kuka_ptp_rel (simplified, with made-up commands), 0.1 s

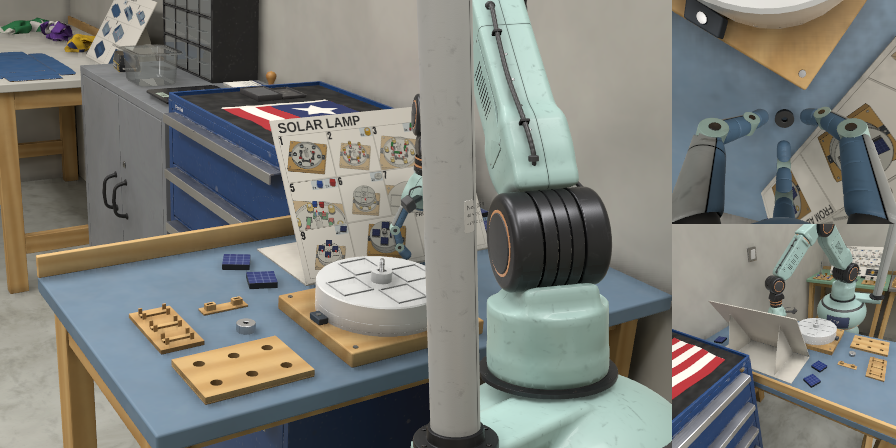R joints 30 33 97 7 42 -29, 430 -260 52, -1 1 -100, 99 -11 -1, 42, tips 0 -29 147, 26 15 147, -25 14 146. Torso joints 256. Base. Camera -664 842 655, 73 -60 -34, -62 -78 4

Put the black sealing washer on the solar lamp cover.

PTP_REL {A1 0.13, A2 0.70, A3 -0.47, A4 0.05, A5 -0.23, A6 -0.18}
GRIP(42.4)
